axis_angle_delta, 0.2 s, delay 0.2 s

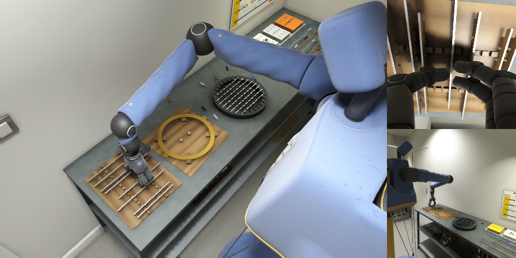R 649 208 53, 0 0 -100, -100 4 0, 6, tips 0 -15 159, 15 13 161, -15 13 160. Camera 45 555 1233, 40 -47 -79, -76 -65 0

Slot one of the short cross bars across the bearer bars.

position: 0.0 0.1 -1.9; gripper: 0.6; thumb: 0.0 0.0 0.0; index: 0.0 0.0 0.0; middle: 0.0 0.0 0.0
